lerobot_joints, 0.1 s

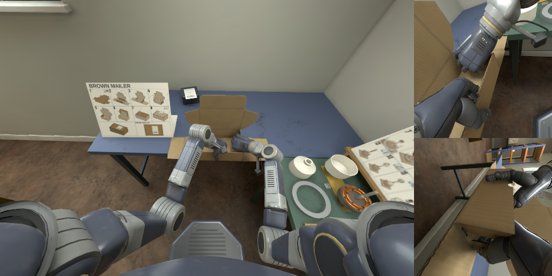R joints 5 8 5 88 47 -57 -121, 554 -172 803, 75 -11 -66, 16 99 1, 0, tips 7 36 124, 21 47 124, 5 49 123, -12 49 122, -28 49 109. L joints -38 29 16 77 10 -84 -20, 457 -61 803, -25 2 -97, -68 71 19, 9, tips 17 -33 123, 21 -59 124, 4 -55 123, -12 -56 122, -28 -58 109. Torso joints 579. Base. Head 0 53. Camera 103 1 1433, 61 0 -79, 0 -100 0
{"right_j1.pos": 4.8, "right_j2.pos": 7.6, "right_j3.pos": 5.5, "right_j4.pos": 88.0, "right_j5.pos": 46.7, "right_j6.pos": -57.4, "right_j7.pos": -120.6, "right_grip.pos": 0, "right_thumb_x.pos": 7.0, "right_thumb_y.pos": 35.8, "right_thumb_z.pos": 123.9, "right_index_x.pos": 21.4, "right_index_y.pos": 46.8, "right_index_z.pos": 124.4, "right_middle_x.pos": 5.1, "right_middle_y.pos": 48.8, "right_middle_z.pos": 122.9, "right_ring_x.pos": -12.2, "right_ring_y.pos": 49.0, "right_ring_z.pos": 122.5, "right_little_x.pos": -28.0, "right_little_y.pos": 49.0, "right_little_z.pos": 109.4, "left_j1.pos": -37.7, "left_j2.pos": 28.6, "left_j3.pos": 16.2, "left_j4.pos": 77.1, "left_j5.pos": 10.3, "left_j6.pos": -83.7, "left_j7.pos": -19.8, "left_grip.pos": 9, "left_thumb_x.pos": 17.2, "left_thumb_y.pos": -33.4, "left_thumb_z.pos": 122.8, "left_index_x.pos": 20.6, "left_index_y.pos": -58.7, "left_index_z.pos": 124.3, "left_middle_x.pos": 4.1, "left_middle_y.pos": -55.5, "left_middle_z.pos": 122.9, "left_ring_x.pos": -12.1, "left_ring_y.pos": -55.8, "left_ring_z.pos": 122.1, "left_little_x.pos": -27.7, "left_little_y.pos": -58.2, "left_little_z.pos": 109.1, "t1.pos": 579.2, "forward.pos": 0.0, "left.pos": 0.0, "turn_left.pos": 0.0, "pan.pos": 0.1, "tilt.pos": 52.6}

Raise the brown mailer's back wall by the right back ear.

{"right_j1.pos": 4.7, "right_j2.pos": 6.9, "right_j3.pos": 5.4, "right_j4.pos": 86.0, "right_j5.pos": 48.9, "right_j6.pos": -55.3, "right_j7.pos": -124.2, "right_grip.pos": 0, "right_thumb_x.pos": 18.9, "right_thumb_y.pos": 74.2, "right_thumb_z.pos": 105.0, "right_index_x.pos": 18.4, "right_index_y.pos": 29.9, "right_index_z.pos": 115.5, "right_middle_x.pos": 4.8, "right_middle_y.pos": 44.8, "right_middle_z.pos": 120.5, "right_ring_x.pos": -11.3, "right_ring_y.pos": 43.5, "right_ring_z.pos": 119.9, "right_little_x.pos": -27.2, "right_little_y.pos": 48.0, "right_little_z.pos": 109.2, "left_j1.pos": -37.5, "left_j2.pos": 29.6, "left_j3.pos": 16.1, "left_j4.pos": 75.7, "left_j5.pos": 10.2, "left_j6.pos": -84.1, "left_j7.pos": -20.1, "left_grip.pos": 12, "left_thumb_x.pos": 17.0, "left_thumb_y.pos": -33.2, "left_thumb_z.pos": 122.7, "left_index_x.pos": 20.6, "left_index_y.pos": -61.7, "left_index_z.pos": 124.3, "left_middle_x.pos": 4.1, "left_middle_y.pos": -57.5, "left_middle_z.pos": 122.9, "left_ring_x.pos": -12.1, "left_ring_y.pos": -59.8, "left_ring_z.pos": 122.1, "left_little_x.pos": -27.7, "left_little_y.pos": -62.2, "left_little_z.pos": 109.0, "t1.pos": 578.4, "forward.pos": 0.0, "left.pos": 0.0, "turn_left.pos": 0.0, "pan.pos": 0.1, "tilt.pos": 52.6}
